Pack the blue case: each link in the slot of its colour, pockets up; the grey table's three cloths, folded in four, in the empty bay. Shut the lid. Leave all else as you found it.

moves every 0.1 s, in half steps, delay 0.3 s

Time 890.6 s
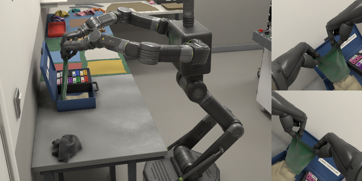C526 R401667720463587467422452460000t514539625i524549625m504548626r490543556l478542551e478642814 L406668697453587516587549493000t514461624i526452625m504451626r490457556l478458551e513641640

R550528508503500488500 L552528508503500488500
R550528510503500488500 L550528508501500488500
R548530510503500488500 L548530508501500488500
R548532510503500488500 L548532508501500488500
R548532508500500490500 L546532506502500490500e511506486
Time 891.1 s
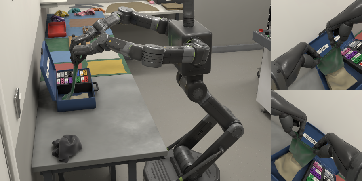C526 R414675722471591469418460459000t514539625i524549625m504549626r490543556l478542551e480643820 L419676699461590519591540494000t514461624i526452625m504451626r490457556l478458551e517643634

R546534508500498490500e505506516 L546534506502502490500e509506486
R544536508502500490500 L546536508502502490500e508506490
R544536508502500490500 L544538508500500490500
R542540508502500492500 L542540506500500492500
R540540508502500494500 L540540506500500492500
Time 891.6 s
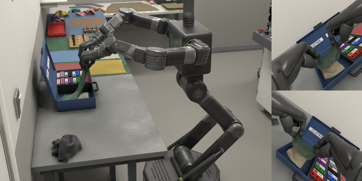C526 R426684725480593470415468459000t514539625i524549625m504549626r490543556l478542551e481646825 L430685702470593520595532494000t514461624i526452625m504451626r490457556l478458551e520645631

R540542508502500494500 L540542506
R536540508500498494500 L536540506500500494500
R528534507 L530534505
R520524505500500498500 L520522503
L512512503
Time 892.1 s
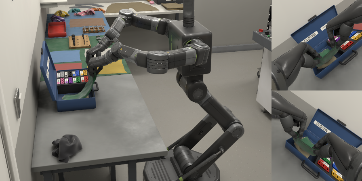C526 R436694727486595472413474458000t514539625i524549625m504549626r490543556l478542551e482649828 L440695704476595521597526495000t514461624i526452625m504451626r490457556l478458551e522648628

L504502500
R502498500
hold
hold
hold
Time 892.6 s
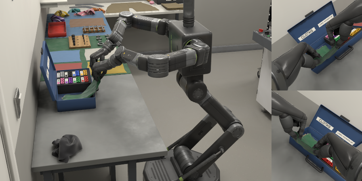C526 R440700728488595472412476458000t514539625i524549625m504549626r490543556l478542551e482653830 L445701705478595521597524495000t514461624i526452625m504451626r490457556l478458551e522652627

hold
hold
hold
hold
hold
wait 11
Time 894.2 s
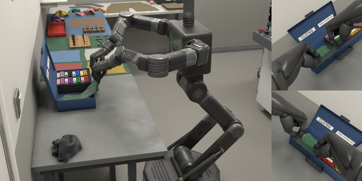C526 R440700728488595472412476458000t514539625i524549625m504549626r490543556l478542551e482653830 L445701705478595521597524495000t514461624i526452625m504451626r490457556l478458551e522651627

hold
hold
hold
hold
hold
hold
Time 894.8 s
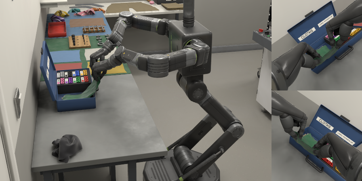C526 R440700728488595472412476458000t514539625i524549625m504549626r490543556l478542551e482653830 L445701705478595521597524495000t514461624i526452625m504451626r490457556l478458551e522651627

hold
hold
hold
hold
hold
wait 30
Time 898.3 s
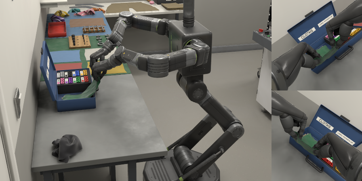C526 R440700728488595472412476458000t514539625i524549625m504549626r490543556l478542551e482653830 L445701705478595521597524495000t514461624i526452625m504451626r490457556l478458551e522651627

hold
hold
hold
hold
hold
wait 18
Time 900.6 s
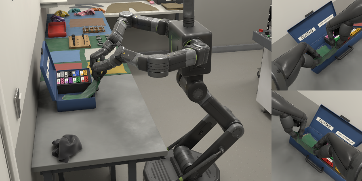C526 R440700728488595472412476458000t514539625i524549625m504549626r490543556l478542551e482653830 L445701705478595521597524495000t514461624i526452625m504451626r490457556l478458551e522651627

hold
hold
hold
hold
hold
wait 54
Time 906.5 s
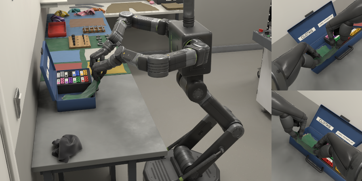C526 R440700728488595472412476458000t514539625i524549625m504549626r490543556l478542551e482653830 L445701705478595521597524495000t514461624i526452625m504451626r490457556l478458551e522651627

hold
hold
hold
hold
hold
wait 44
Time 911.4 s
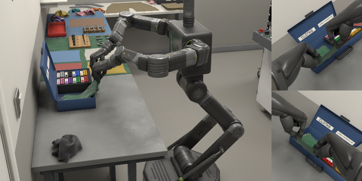C526 R440700728488595472412476458000t514539625i524549625m504549626r490543556l478542551e482653830 L445701705478595521597524495000t514461624i526452625m504451626r490457556l478458551e522651627

hold
hold
hold
hold
hold
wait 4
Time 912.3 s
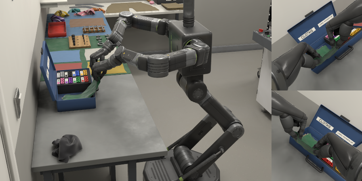C526 R440700728488595472412476458000t514539625i524549625m504549626r490543556l478542551e482653830 L445701705478595521597524495000t514461624i526452625m504451626r490457556l478458551e522651627

hold
hold
hold
hold
hold
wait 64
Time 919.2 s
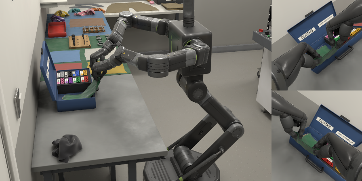C526 R440700728488595472412476458000t514539625i524549625m504549626r490543556l478542551e482653830 L445701705478595521597524495000t514461624i526452625m504451626r490457556l478458551e522651627

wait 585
R488502499 L488502495
R474506497500500504500e495502488 L474506493500502502500
R460510494500500506500e493502486 L460510492500502506500e492506508
R454508492500500506500 L454510492500500508500e487508511
R452506492500500508500 L454506492500500508500e485506515
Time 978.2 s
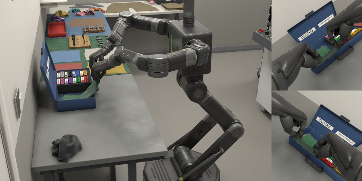C526 R438700727488595472412476458000t514539625i524549625m504549626r490543556l478542551e482653829 L443701704478595521597524495000t514461624i526452625m504451626r490457556l478458551e522652627

R452504494498500510500 L454504490498500508500
R454502494498500510500 L452500490498500510500
R452504494498500510500 L452502492498500510500
R450502492500500510500 L452502492499500512500
R452504492498500510500 L452504490499500512500
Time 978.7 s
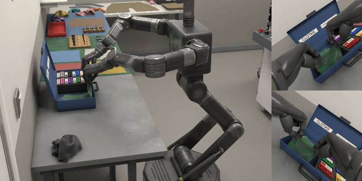C526 R426703725482594471414470458000t514539625i524549625m504549626r490543556l478542551e480654825 L431703702472594520595529494000t514461624i526452625m504451626r490457556l478458551e519653630

R454508492498500510500 L452508490498500510500
R456512494498500510500 L456512492498500510500
R456518494500500510500 L456518492498500510500
R458522494500500510500e493522476 L458524492500500510500e485524519
R460528494497500512500e493526476 L460526492500500510500
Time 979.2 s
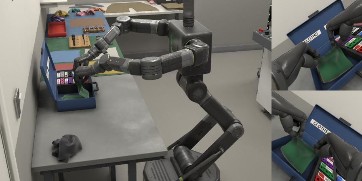C526 R414705722475592469417463459000t514539625i524549625m504549626r490543556l478542551e478658820 L418705699465592518593537494000t514461624i526452625m504451626r490457556l478458551e515657634

R462532494497500512500e495532476 L464530492498500510500
R466534494498500510500e497538476 L466532492498500510500
R468534497498500508500 L468536493498500510500
R472536497500500508500 L472536495500500508500
R474534497 L474534495500500506500
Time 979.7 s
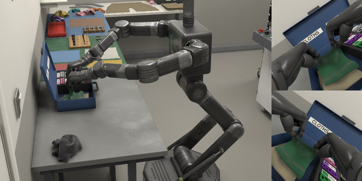C526 R403712720467589468420456459000t514539625i524549625m504549626r490543556l478542551e476664814 L407712697458589517590544493000t514461624i526452625m504451626r490457556l478458551e511663639

R480528497500502504500 L480528495
R486522499 L488522495
R494510500500500502500 L496510498500500502500
R500502502
hold
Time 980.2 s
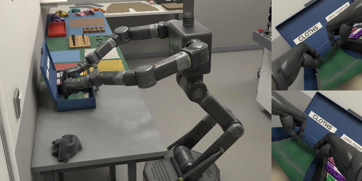C526 R396720719463587467422452460000t514539625i524549625m504549626r490543556l478542551e476672809 L400721696454587517588548493000t514461624i526452625m504451626r490457556l478458551e509672644

R502498502
hold
hold
R512486505500500498500 L512488501
R524474505 L522476503500500498500
R534464508500500496500 L532464503500500496500
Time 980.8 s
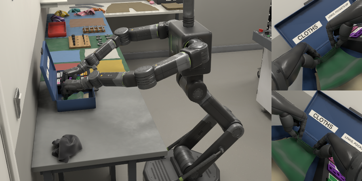C526 R395721719463587467422452460000t514539625i524549625m504549626r490543556l478542551e476674808 L400722696453587517587548493000t514461624i526452625m504451626r490457556l478458551e509674645

R538462508500500494500 L536460506500500494500
R540460508502500494500 L538460506500500492500e507458480
R540460508502500494500e501458522 L536462506500500492500e507456482
R540460508502500492500e501458520 L536460506500500492500
R538460510502500492500e503460520 L536460506502500492500
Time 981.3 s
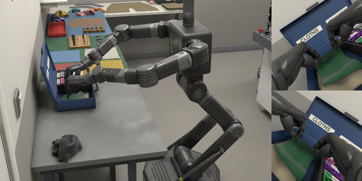C526 R402715720466588467421454460000t514539625i524549625m504549626r490543556l478542551e477670813 L406715697456588517589546493000t514461624i526452625m504451626r490457556l478458551e511669641

R540460508502500492500 L536460506502500492500
R540462508502500490500 L538462506500502492500
R542470508502498490500 L540468506500502492500
R544476508500498492500 L540470506500500492500
R546488510500500492500 L540480506500500490500
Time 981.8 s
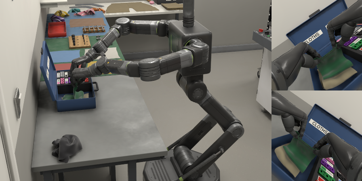C526 R411705722471590469418460460000t514539625i524549625m504549626r490543556l478542551e477660818 L415706699462591518591540494000t514461624i526452625m504451626r490457556l478458551e514660636

R546494510502500490500 L540484508500500490500
R540500508502500492500 L536492506
R530502505e504490508 L528494503502500496500e508490490
R518502503500500498500e502492504 L516498501
Re502496504
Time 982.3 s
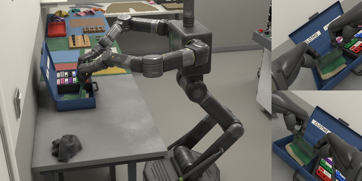C526 R422702724478593470415467459000t514539625i524549625m504549626r490543556l478542551e479656823 L425701701468593519594533494000t514461624i526452625m504451626r490457556l478458551e517654633

hold
hold
hold
hold
hold
hold
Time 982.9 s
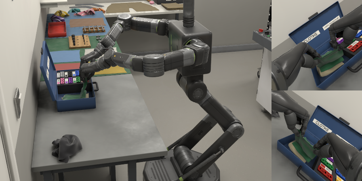C526 R425702725479593470415468459000t514539625i524549625m504549626r490543556l478542551e480655825 L427701701470593520595532495000t514461624i526452625m504451626r490457556l478458551e518653632

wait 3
R490506500500500502500 L490506498500502502500
R480516499500500504500 L478514495498502506500
R474524497500500508500 L470524495498500508500
R472526497500500508500 L468526495498500508500
R472524495498500508500 L466526492500500508500
R470524497498500510500 L466526492500500510500
R470526497498500510500 L468528493500500510500
R472528497500500510500 L468528493498500510500
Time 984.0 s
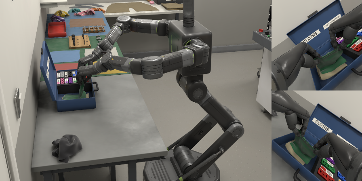C526 R420707724476592470416464459000t514539625i524549625m504549626r490543556l478542551e479659823 L422706700466592519593535494000t514461624i526452625m504451626r490457556l478458551e516657633

R472528495500500508500 L468528493498500510500
R470528497500500508500 L468530493498500510500
R470526497498500508500 L468530493500500508500e489528520
R472526497498500508500 L470530493500500508500e487526521
R472526497498500508500 L472528493
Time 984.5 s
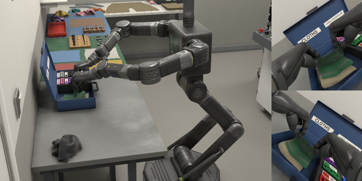C526 R412713722469590468419458459000t514539625i524549625m504549626r490543556l478542551e478666819 L413713698460590518590542493000t514461624i526452625m504451626r490457556l478458551e513665637

R474526497500500506500 L476524493498500506500
R478520497500500506500 L478518495
R482514499 L484516495500498504500
L490508498500500504500
hold
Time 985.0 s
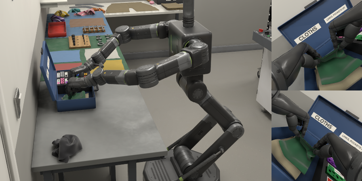C526 R405720721465588467421453460000t514539625i524549625m504549626r490543556l478542551e478673815 L406720697455588517588547492000t514461624i526452625m504451626r490457556l478458551e511671641

hold
hold
R494498500 L500498496
R486498499e495492486 L496496496
R480496497e495490482 L494496496
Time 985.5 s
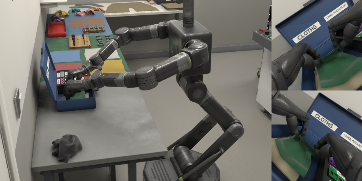C526 R402722720463587467422452460000t514539625i524549625m504549626r490543556l478542551e478675813 L403723697453587517587549492000t514461624i526452625m504451626r490457556l478458551e510674643

R480496497e495492480 L494496498
R488496499e497496488
Re498500494
hold
hold
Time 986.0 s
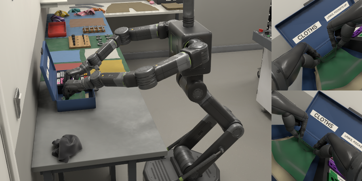C526 R398722719463587467422452460000t514539625i524549625m504549626r490543556l478542551e477674810 L402722696453587517587549492000t514461624i526452625m504451626r490457556l478458551e510673644

hold
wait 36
R500496500t503520492i497492497m501491495 L500496500t503482493i495508496m501509494
R498496500t502508496i500504501m502502498r500498502l500500502 L498494500t502494497i498499499m502499497r500502502l500500502
R496494500t501491499i501516501m501515499r500497508l501497504 L496492500t501510500i500485501m501485499r500502506l501503504
R496494498t500482500i502522500m500520500r500498506l501498506 Lt501519501i500480501m502481500l500502506
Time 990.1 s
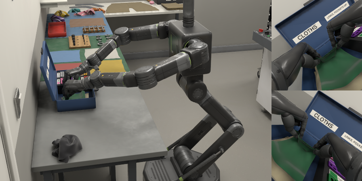C526 R398722719463587467422452460000t514539625i524549625m504549626r490543556l478542551e477674810 L402722696453587517587549492000t514461624i526452625m504451626r490457556l478458551e510673644

R498492496t499479500i500520498m499520499r500499504l500499504 L498494502500500500500t500521501i499479500m501480500r500501505l500501504
R498494496t500487500i499512499m500512500r500500502l500500502 L498494502t500512500m501488500r500500502l500500502
R498494498r500500502l500500502 L496492502i499495500r500500502l501500502
R498494498r500500502 L498494502i500499500r500500502
R498492496r500500502l500500502 L498494502r500500502
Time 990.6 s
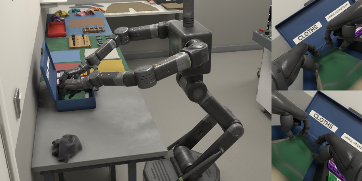C526 R397721719463587467422452460033t515523624i525571625m506570625r490541562l478540556e476673809 L400721696453587516587549492032t515478625i524430626m506431625r490459562l478460556e509672645

R498494496t500501500r500500502 L498494502r500500502l500500502
R498494498 L496492502
R498494500l501500501
R498492500 L498494502t500499500
R498492498 L498494500
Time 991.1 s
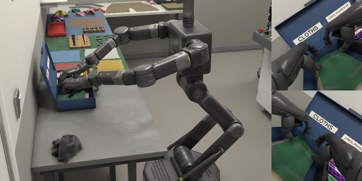C526 R396720718463587467422452460037t515521624i524573626m506573625r490540565l478540559e476672807 L399720696453587516587548493037t515480624i524428625m506427625r490459565l479461559e508671646

L498494500
hold
hold
hold
hold
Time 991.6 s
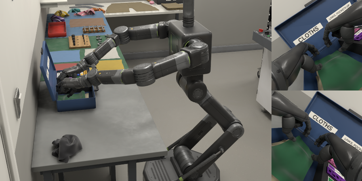C526 R395719718463587467422452460037t515521624i524573626m506573625r490541566l479540559e476671806 L398720696453587516587548492036t515479624i524428625m506427625r490459566l478461560e508671647

hold
L504496502
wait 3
R506484502t500496500i500503500m500503500 L506484500t500504500i500497500m500497500
R510470502 L510466498i500496500m500496500
R514452505m500503500e497466512 L518448495498498500500
R520446505502498502500e499456518 L526438491498496500500
R530436505504492502500 L541430480494490498500
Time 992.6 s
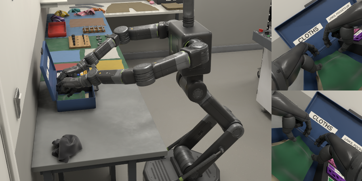C526 R395719718463587467422452460038t515521624i524573626m506573625r490541566l479540559e476671807 L398719696453587516587548493037t515479624i524427625m506427625r490459566l478461560e508670646

R542436504506488502500 L552428468490486496500e524440461
R552430504510486504500 L560426461488482493500e528436461
R558432501512484505500 L562432455488480493500e530440465
R562442495510480502500 L559450443490480492500e536456462
R561454487508476502500 L551466430494482492500e540466460
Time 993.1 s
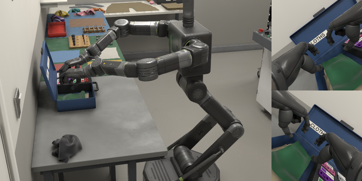C526 R401705719463587467425451455044t515518624i524576626m506576625r490541566l479540559e476660813 L406704692453588510588547496044t515482624i524424625m506423625r490459566l478461560e512659638

R559472477504474500500 L548484418496482492500e544482456
R555478471502474500500 L542488416498484492500e546484458
R549488472500476500500 L538494424500484492500
R543488476500478500500 L533494435500486494500
R533496483500484498500 L526498453500490496500
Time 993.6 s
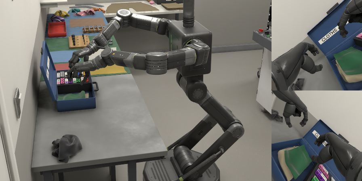C526 R415692717466588467436453439044t515518624i524576626m506576625r490541566l479540559e478647819 L420692677458591497590542508044t515483624i524424625m506423625r490459566l478461560e522649628

R521492489500490500500 L516494467500494498500
R510496496 L509496484
hold
hold
R502498502
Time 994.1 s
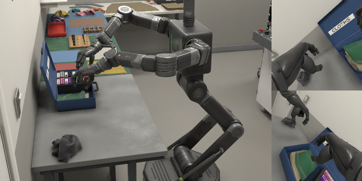C526 R425690711471588463447453430044t515518624i524576626m506576625r490541566l479540559e479642818 L428692661463592493591538518044t515483624i524424625m506423625r490459566l478461560e531648621

hold
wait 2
B500506500
B500517500
B501528500
B501538500
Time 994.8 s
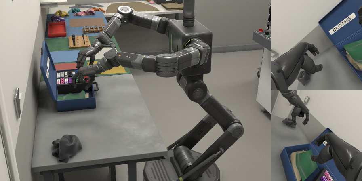C526 R425690711472588463447453429044t515518624i524576626m506576625r490541566l479540559e479642818 L428692661463593493591538518044t515483624i524424625m506423625r490459566l478461560e532648620

B501547500
R502498496500500500500 B501554500
B501557499
B501558499
B501556500
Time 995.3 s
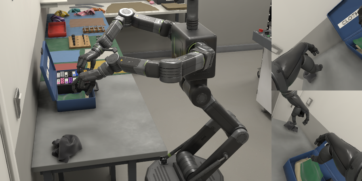C526 R429690692472588463447453429044t515518624i524576626m506576625r490541566l479540559e482642801 L431692641463593493591538518044t515483624i524424625m506423625r490459566l478461560e535648604

B501553500
R502498504 B501546500
B501538500
B501528500
B501517500
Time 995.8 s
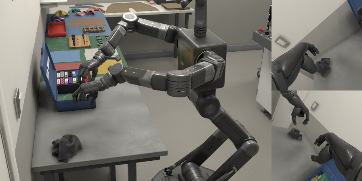C526 R434690661472588463447453430044t515518624i524576626m506576625r490541566l479540559e488642772 L437692611463593493591538518044t515483624i524424625m506423625r490459566l478461560e540648574

hold
hold
L502496504
hold
hold
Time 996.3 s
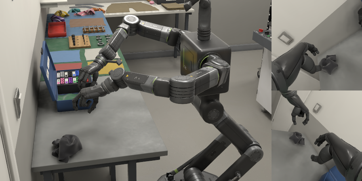C526 R436690651472588463447453430044t515518624i524576626m506576625r490541566l479540559e490642759 L438692601463593493591538518044t515483624i524424625m506423625r490459566l478461560e541648561

hold
hold
hold
hold
L488502499500496498500t500497500i500503500m500503500
